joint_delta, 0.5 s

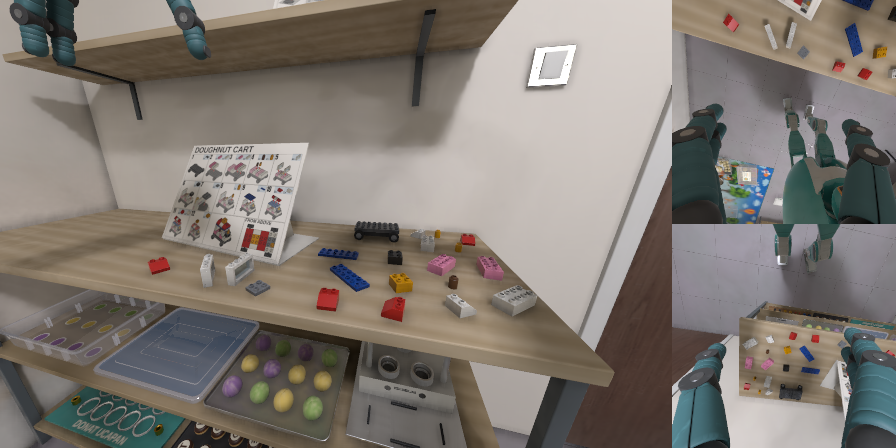R joints 115 57 -47 111 120 -115 0, 349 -116 374, 1 1 -100, 0 100 1, 126, tips 0 -75 146, 12 74 147, -12 74 147. L joints 111 71 -59 98 110 -110 148, 452 217 342, 1 0 -100, 0 -100 0, 126, tips 0 75 145, 12 -74 147, -12 -74 147. Torso joints 449. Base. Head 2 17. Camera 195 0 237, 96 3 -29, 3 -100 0

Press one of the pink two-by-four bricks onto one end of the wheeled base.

R503498500500502499503500 L500503501502502500500500 B604568598
